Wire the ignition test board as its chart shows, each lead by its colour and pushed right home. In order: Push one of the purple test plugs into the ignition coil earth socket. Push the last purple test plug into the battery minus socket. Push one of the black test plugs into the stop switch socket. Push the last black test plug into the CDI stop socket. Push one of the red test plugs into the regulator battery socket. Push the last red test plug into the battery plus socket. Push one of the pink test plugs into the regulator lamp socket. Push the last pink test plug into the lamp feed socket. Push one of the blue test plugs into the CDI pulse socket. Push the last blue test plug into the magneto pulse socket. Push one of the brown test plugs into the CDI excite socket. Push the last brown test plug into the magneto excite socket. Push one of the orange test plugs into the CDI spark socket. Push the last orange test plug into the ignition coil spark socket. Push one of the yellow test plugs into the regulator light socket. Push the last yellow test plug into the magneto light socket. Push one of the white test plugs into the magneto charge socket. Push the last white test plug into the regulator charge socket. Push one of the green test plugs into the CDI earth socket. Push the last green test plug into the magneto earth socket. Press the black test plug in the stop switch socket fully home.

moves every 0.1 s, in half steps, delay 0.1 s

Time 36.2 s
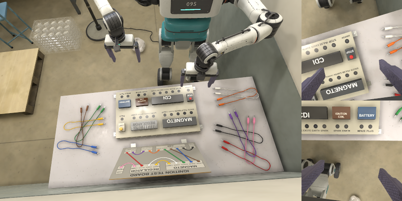C568 R450691387500600500400500507128e418612454 L540700350500600500600500493128e606640385

hold
B500500497
B500500487
B500500475
R497500501 L497500501 B500500462
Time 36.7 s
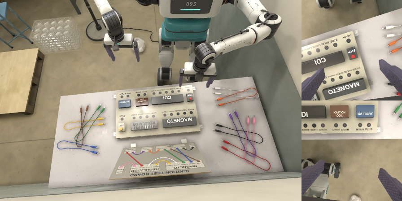C568 R447691390500600500400500510128e417612456 L537700350500600500600500491128e605640384

B500500451
L497500501 B500500442
R499500502 B500500435
L498500499 B500500429
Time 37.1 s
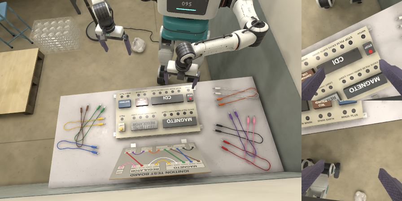C568 R435691405500600500403500525128e415612474 L517700352500600500597500475128e591640376

R499500502 B500500425
B500500424
B500500425
R500500500 B500500429
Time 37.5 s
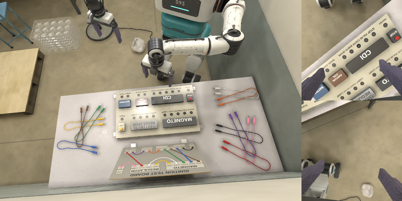C568 R421691431500600500411501546128e418612502 L489701360500600500589500454128e567640367

B500500434
B500500441
B500500450
B500500460
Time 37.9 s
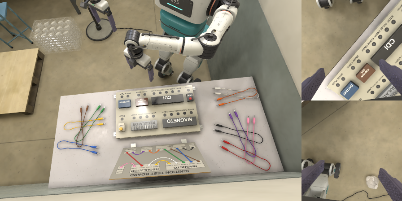C568 R414691455500600500422501562128e425612526 L467700372500600500578500438128e544640364

R501500498 L503500499 B500500472
B500500485
R501500496 B503500496
L501500498 B513500500
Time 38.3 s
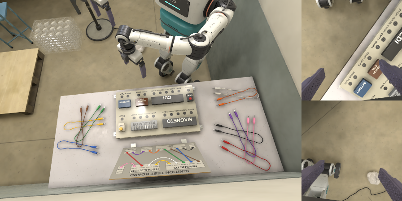C568 R413691464500600500427501568128e430612536 L460700378500600500573500432128e534640364

R499500497 B528500501
B542500500
B552500500
B557500500
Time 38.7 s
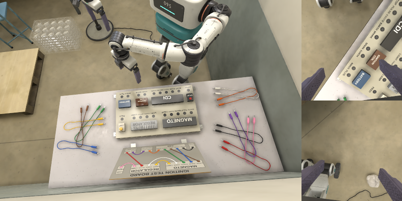C568 R404691453500600500427500568128e423612528 L451700368500600500573500432128e527640356

B556500500
B550500500
B539500500
B525500500
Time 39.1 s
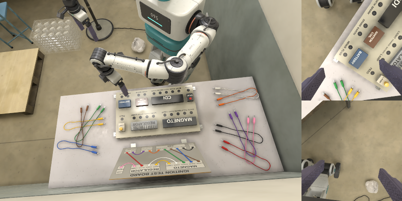C568 R388692436501600500427500568128e407612510 L435701350500600500574500432128e510640338

B510500500
hold
B499500500
B501500500
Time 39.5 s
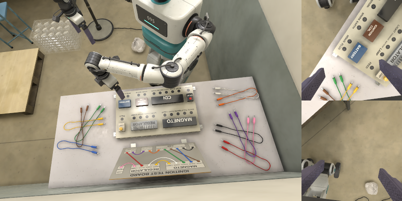C568 R385691433500600500427500568128e402612505 L432700347500600500573500432128e506640333

B504500500
B505500500
B506500500
B506500500
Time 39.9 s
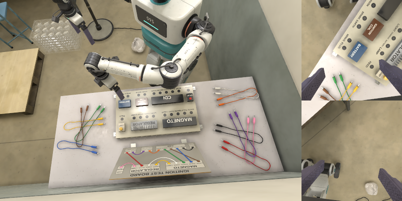C568 R384691432500600500427500568128e401612504 L431700346500600500573500432128e505640332

B507500500
B507500500
B508500500
B509500500
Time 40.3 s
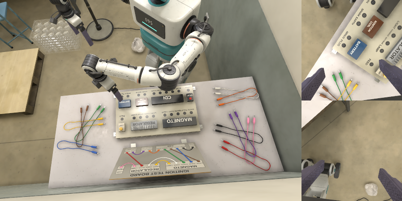C568 R382691429500600500427500568128e399612502 L429700344500600500573500432128e503640330

B509500500
B509500500
B510500501
B510500501
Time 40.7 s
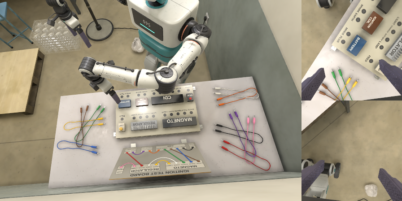C568 R379691427500600500427500568128e397612499 L427700341500600500574500432128e500640327

B511500500
B511500499
B511500500
B510500500
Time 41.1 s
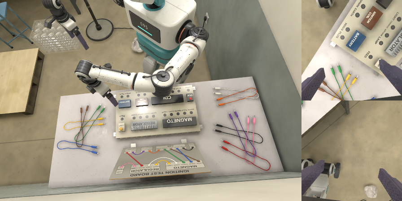C568 R376691423500600500427500568128e393612496 L423700337500600500574500432128e497640324

B510500500
B510500500
B510500500
B510500500
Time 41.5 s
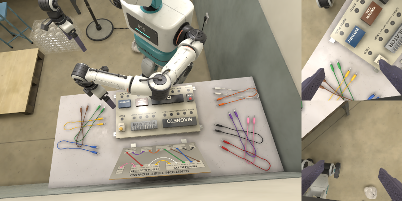C568 R373691420500600500426500568128e390612492 L420700334500600500574500432128e494640321

B510500500
B509500500
B508500500
B508500500
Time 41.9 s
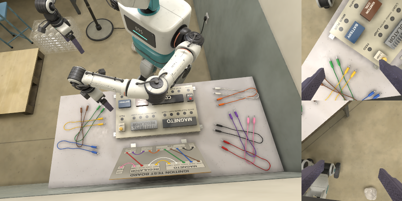C568 R370691417500600500427500568128e387612489 L418701331500600500574500432128e491640317

B507500500
B506500500
B506500500
B505500500
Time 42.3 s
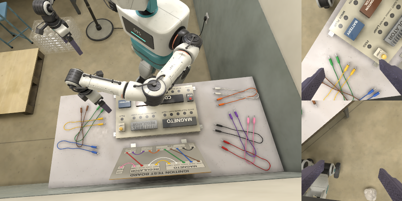C568 R368691414500600500426500568128e385612487 L416700329500600500574500432128e489640315

B504500500
hold
B502500500
hold
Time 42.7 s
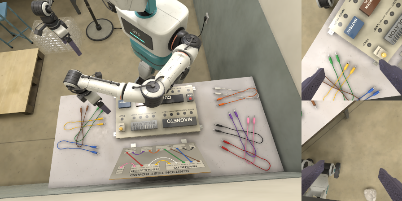C568 R367691413500600500426500568128e384612486 L415700328500600500574500432128e488640314

hold
hold
hold
hold
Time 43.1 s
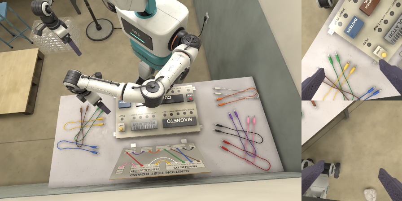C568 R367691413500600500426500568128e384612485 L414700327500600500574500432128e488640314

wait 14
B500500502
B501500509
B502500520
R501500498 B504500532
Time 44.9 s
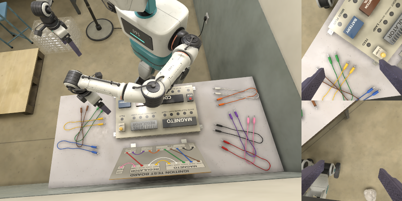C568 R367691412500600500426500567128e383612484 L415700327500600500574500433128e489640313

B505500542
R501500498 L503500499 B506500551
R501500498 L503500499 B507501559
B508501567
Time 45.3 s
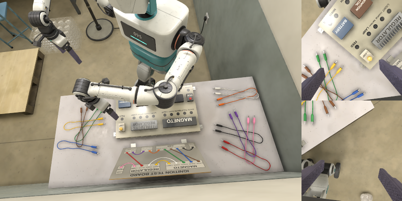C568 R369691395500600500418500558128e376611469 L427700316500600500582500442128e502640312

B509500572
R501500498 L501500498 B509500575
B509501577
L502500501 B509501578
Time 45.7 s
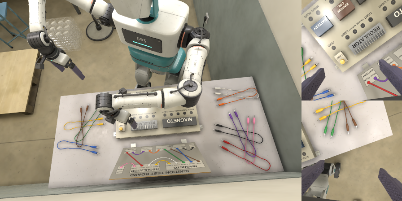C568 R376691366500600500408500539128e368611439 L450700301500600500592500461128e524640314

B509501577
B508501574
B508500569
B507500562
